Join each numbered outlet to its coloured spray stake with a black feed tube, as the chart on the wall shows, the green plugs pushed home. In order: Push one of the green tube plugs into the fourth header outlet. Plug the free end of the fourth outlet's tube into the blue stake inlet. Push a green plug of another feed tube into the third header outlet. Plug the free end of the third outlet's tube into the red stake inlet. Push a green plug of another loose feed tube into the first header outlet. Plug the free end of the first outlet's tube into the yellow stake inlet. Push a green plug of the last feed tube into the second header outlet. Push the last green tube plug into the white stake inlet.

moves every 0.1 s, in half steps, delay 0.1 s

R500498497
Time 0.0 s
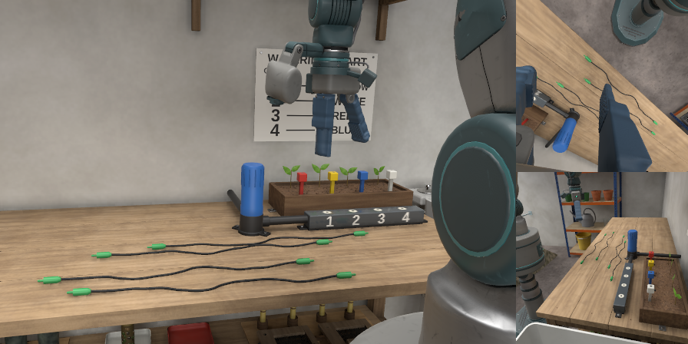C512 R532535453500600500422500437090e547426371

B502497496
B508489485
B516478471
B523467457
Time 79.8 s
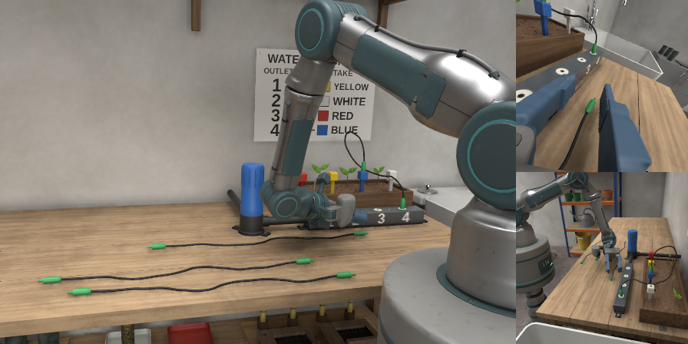C512 R570586521585530544547495412042e533479462

hold
R504502498500498500485
R506512500500496500500
R509524501498494501500
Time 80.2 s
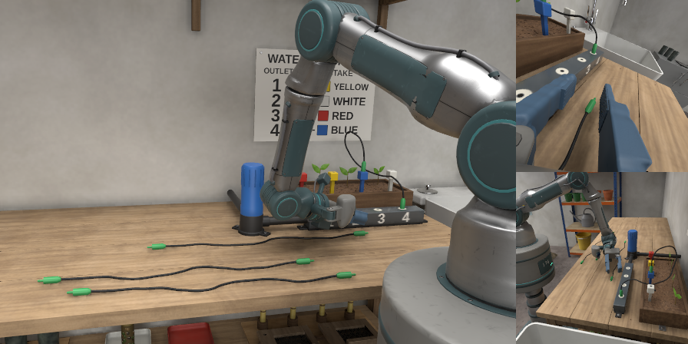C512 R570587521584530544548495412040e533480462

R506530500
R504530499
R502522499
R502514499
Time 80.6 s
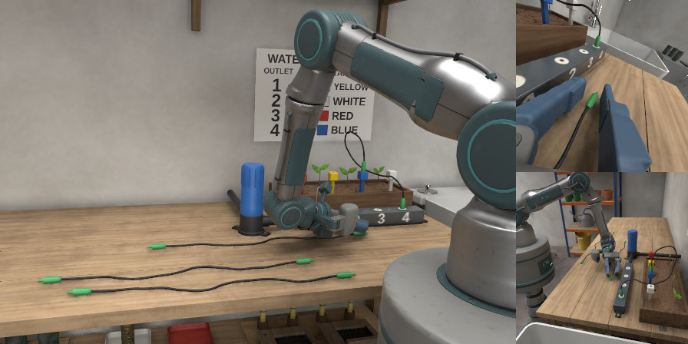C512 R571594521583531546550494413027e533485464

R502506499
hold
hold
R501498497500500500473
hold
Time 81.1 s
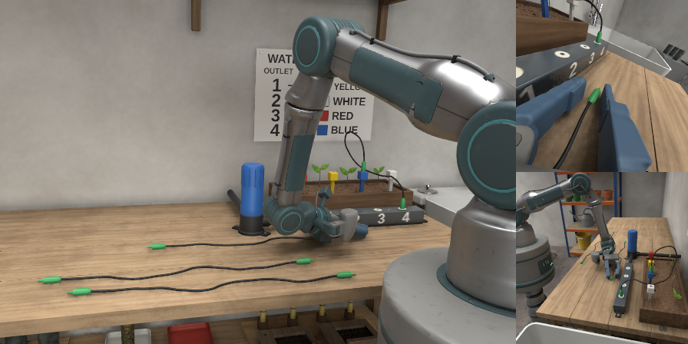C512 R571595521583531546550495413027e533486464

hold
hold
hold
hold
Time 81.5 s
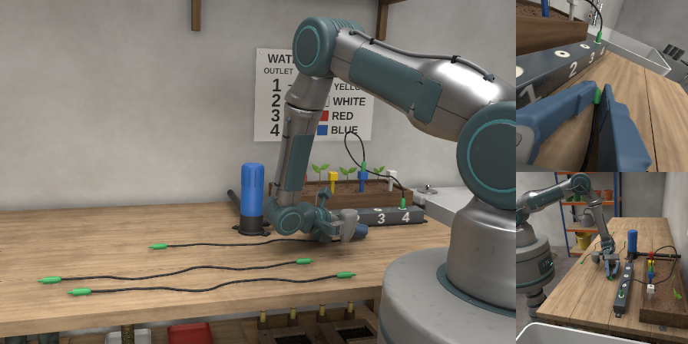C512 R571595521583531546550495413011e532486464

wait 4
R504498499
hold
hold
R502498499
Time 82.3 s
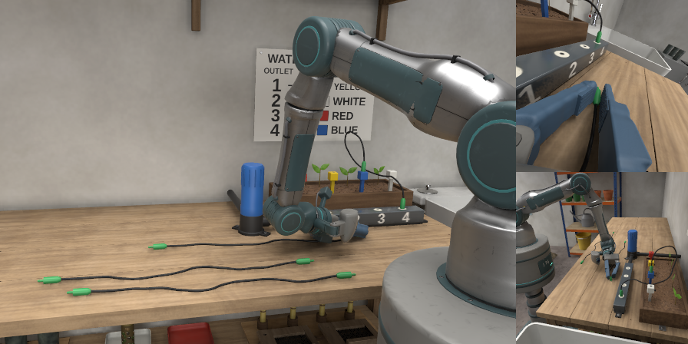C512 R571595521583531546550495413011e533486464

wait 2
R503486497501502502500
R502466495499504504500
R507448480496508510500
R514436455491516517500
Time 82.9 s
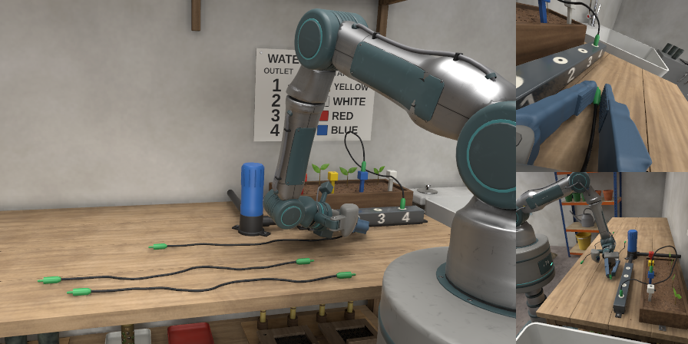C512 R571589520583534543547495412011e534479462

R521444426488520523500
R528464406487524526500
R531480395489526526500
R531490391489526526500
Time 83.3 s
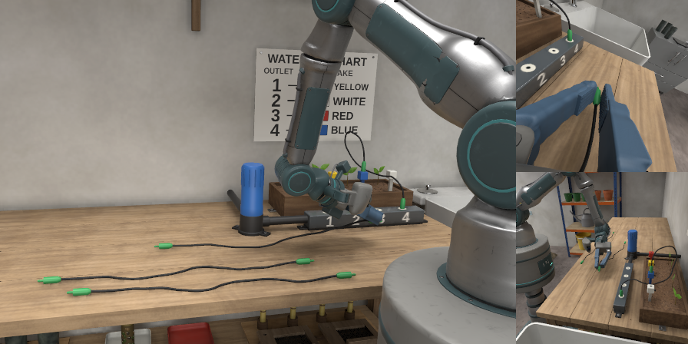C512 R577581501581552527534495406011e541460453

R529494390490526529500
R530494389490526528500
R531494390492526529500
R533494391493526529500
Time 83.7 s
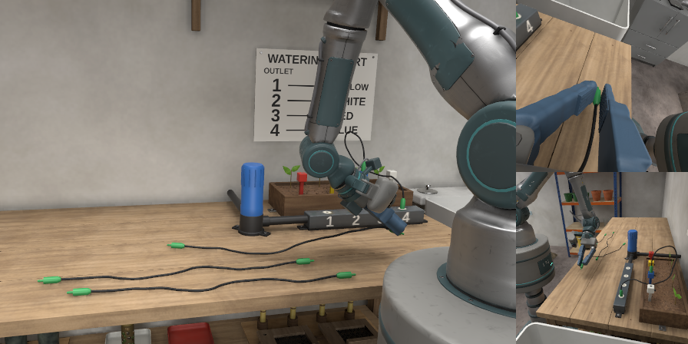C512 R583580478572568510518495402011e549446445

R546494406495526530500
R566494431496526530500
R580496479496524530500
R584498528497524528500
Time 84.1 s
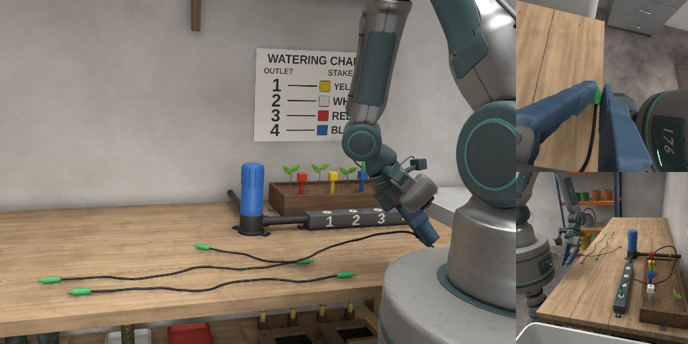C512 R595579464556583496501495400011e566436438

R579500563500524528500
R575500573504524528500
R572498574505524526500
R570498575506522526500
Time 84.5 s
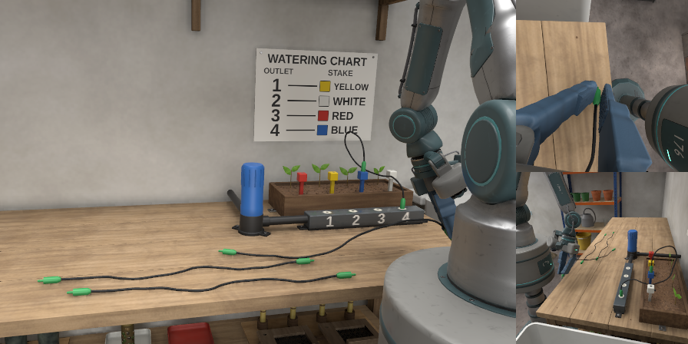C512 R611580479536593488484494402011e585437442

R564498579507522527500
R557496584509522527500
R530492590510522527500
R492490595511524526500
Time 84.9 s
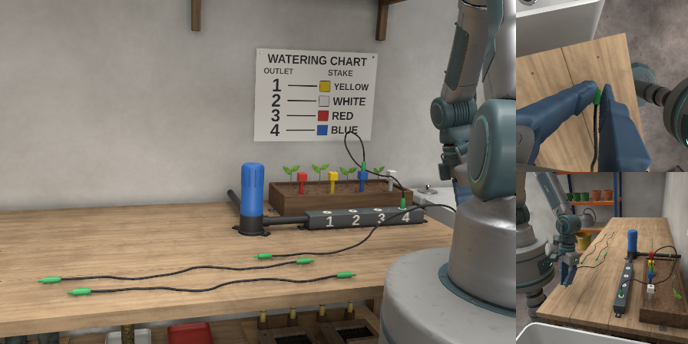C512 R623579497514598489469494405011e598442447

R452486590512524526500
R424484579514522527500
R410482570515522526500
R407484565514524526500
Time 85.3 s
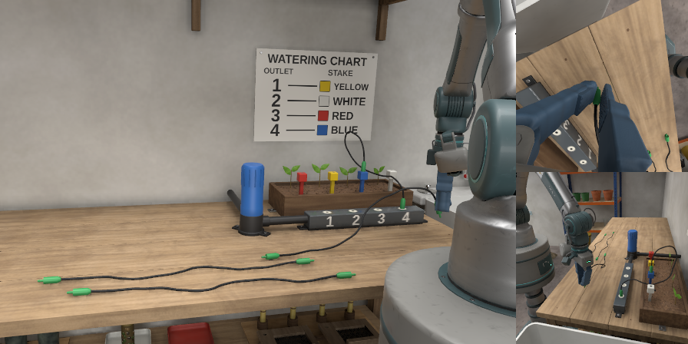C512 R610577516495600496454494412011e598446451

R410488569514524527500
R417490576516524528500
R428496577518522524500
R446502572517518520500
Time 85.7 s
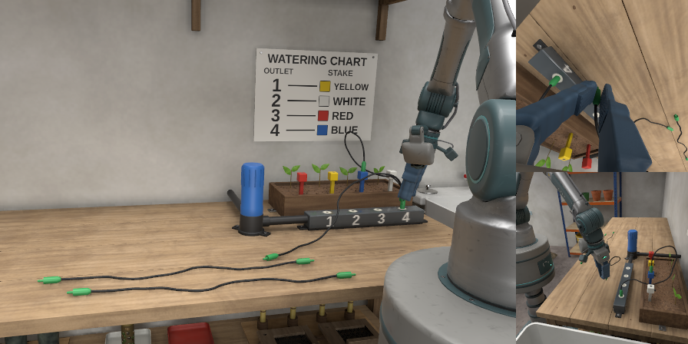C512 R593575532478597509440494420011e595450456

R465504559512514513500
R477504542506508508500
R485502523504504505500
R494500508
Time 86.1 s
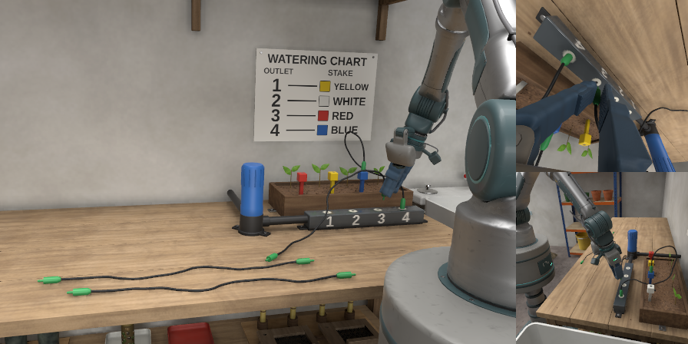C512 R587576543472595516435494424011e594455460

hold
hold
R497498497
hold
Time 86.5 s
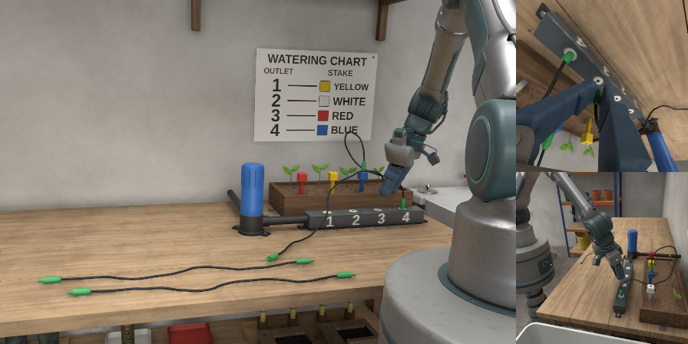C512 R587576543472594517435494424011e594455460

hold
R495498497
hold
hold
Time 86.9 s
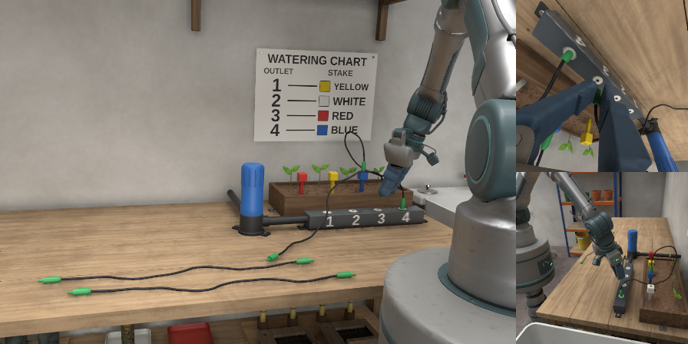C512 R587577543472594517435494424011e594455460

hold
hold
R502518499
R501538502
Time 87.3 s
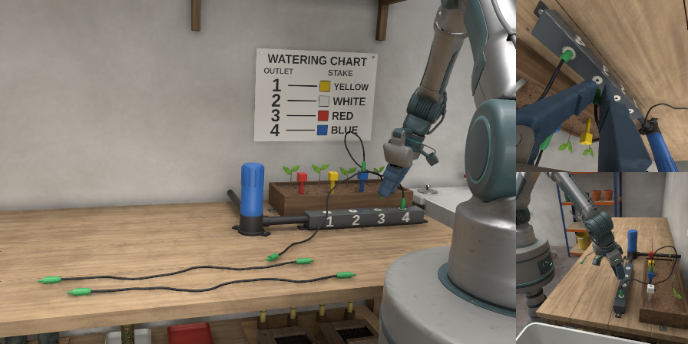C512 R587578543472594517435494424011e594456460

R497536503
R491516505
R491504502
R493504501
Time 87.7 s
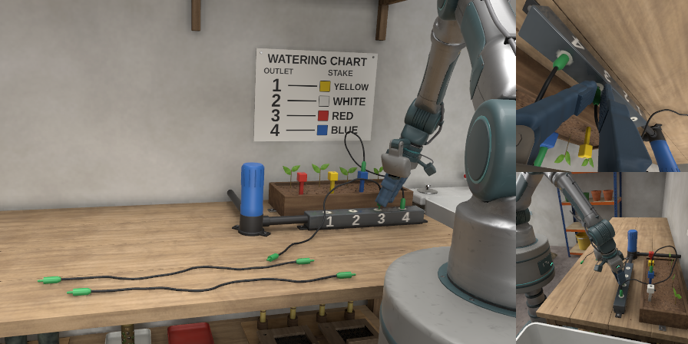C512 R586584544472594516435494424011e594459463

R496506498
R499508498
R499506498
R499504498
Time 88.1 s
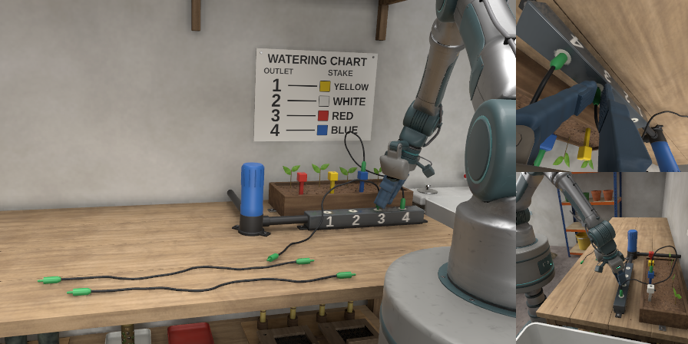C512 R586585544471594517435494424011e594460464

hold
hold
R499506498
R500510497
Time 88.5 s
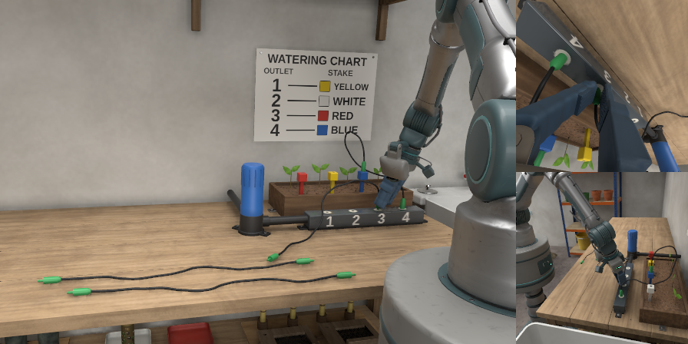C512 R586585544471594517435494424011e594460464

R499514496
R499516496
R499518496
R499520496
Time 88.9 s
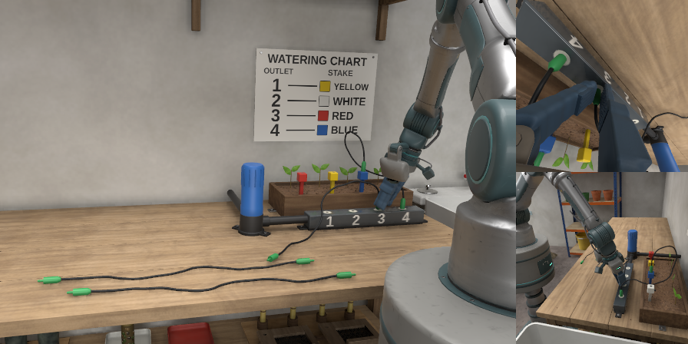C512 R586587544471594517435494424011e594461465

hold
hold
R499504496
R500498497
R500496497
